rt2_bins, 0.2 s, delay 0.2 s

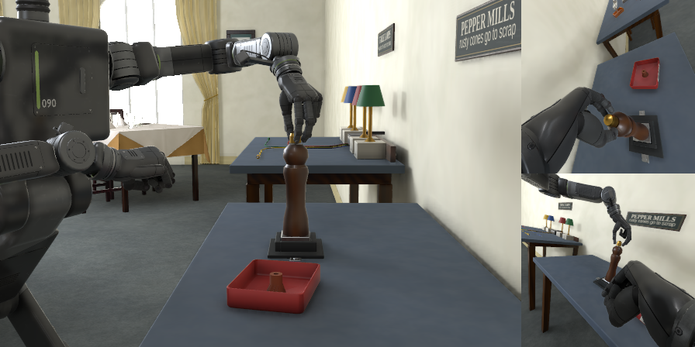R 280 36 165, -9 65 -75, 57 65 50, 0, tips 21 44 80, 17 48 124, 6 43 75, -10 41 66, -22 39 60. L 463 286 257, 0 0 -100, -80 60 0, 28, tips 14 -25 124, 24 -69 125, 6 -69 125, -10 -42 59, -22 -41 52. Base. Camera 975 -861 355, -46 88 -14, 89 46 -1

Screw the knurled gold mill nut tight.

0 128 128 128 128 128 128 255 128 128 128 128 128 128 128 128 128 128 128 128 128 128 128 128 128 128 127 128 196 178 128 128 128 128 128 128 128 129 128 128 129 129 128 128 129 128 128 128
